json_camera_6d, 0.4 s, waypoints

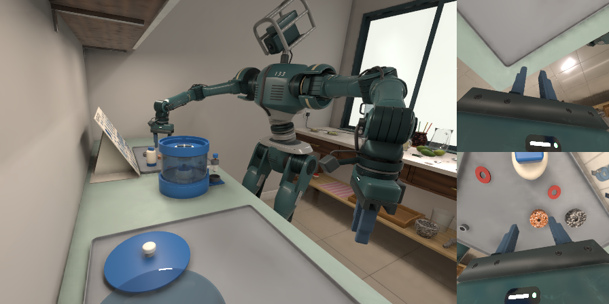R -353 -33 1188, -6 96 28, -99 -9 11, 61. L 256 154 429, -6 96 28, 31 -25 92, 25. Base. Camera 407, 6 -96 -28
{"right": {"position": [-0.353, -0.033, 1.188], "rotation": [-0.134, 0.275, -0.952, -0.989, -0.092, 0.113], "gripper": 0.061}, "left": {"position": [0.256, 0.154, 0.429], "rotation": [-0.948, -0.141, 0.285, 0.312, -0.250, 0.916], "gripper": 0.025}, "base": [0.000, 0.000, 0.000]}

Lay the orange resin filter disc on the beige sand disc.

{"right": {"position": [-0.364, -0.014, 1.213], "rotation": [-0.142, 0.270, -0.952, -0.988, -0.101, 0.119], "gripper": 0.061}, "left": {"position": [0.257, 0.155, 0.430], "rotation": [-0.948, -0.141, 0.285, 0.312, -0.250, 0.916], "gripper": 0.025}, "base": [0.000, 0.000, 0.000]}
